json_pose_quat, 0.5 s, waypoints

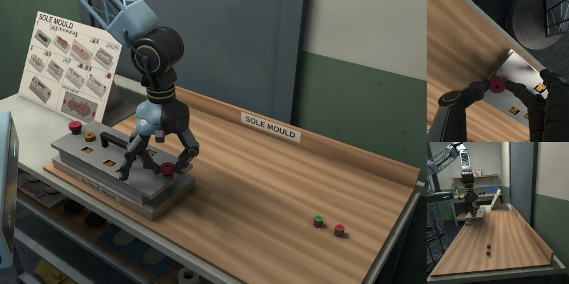R 472 180 120, 0 0 -100, -94 33 0, 28, tips 0 -28 175, 30 95 176, 0 24 178, -30 94 176. Base. Camera 314 -640 729, 26 79 -55, 95 -32 0
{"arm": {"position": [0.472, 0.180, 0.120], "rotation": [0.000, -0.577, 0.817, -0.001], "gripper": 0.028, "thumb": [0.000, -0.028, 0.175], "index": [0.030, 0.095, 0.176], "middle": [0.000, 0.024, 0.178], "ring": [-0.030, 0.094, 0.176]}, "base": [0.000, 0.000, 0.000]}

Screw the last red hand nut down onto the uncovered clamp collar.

{"arm": {"rotation": [0.000, -0.741, 0.671, -0.001], "gripper": 0.037, "thumb": [0.000, -0.033, 0.175], "middle": [0.000, 0.029, 0.178]}}
